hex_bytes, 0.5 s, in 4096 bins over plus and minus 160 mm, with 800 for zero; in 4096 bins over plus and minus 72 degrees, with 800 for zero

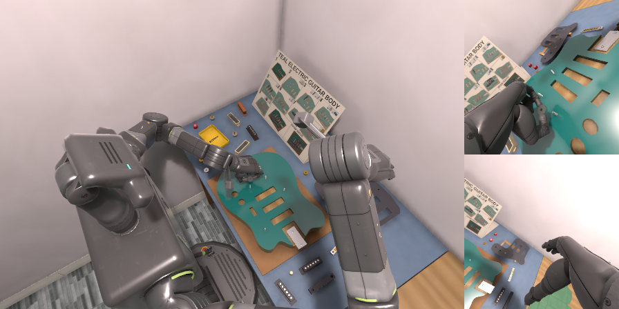R 206 550 281, 0 100 0, 86 0 51, 96, tips 15 -12 123, 21 106 124, 4 106 125, -13 107 122, -28 104 102. L -15 980 516, 2 100 1, -97 2 -25, 7, tips 17 -31 106, 18 -62 108, 6 -45 63, -10 -42 56, -22 -42 51. Base. Camera 1890, -7 84 54, 100 9 0

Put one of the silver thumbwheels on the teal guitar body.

8007FF80080080080000080080080080080080080080080080080080080080080088F8418518067FD7F4FFF800800800800800800800800800800800800800800800800800800
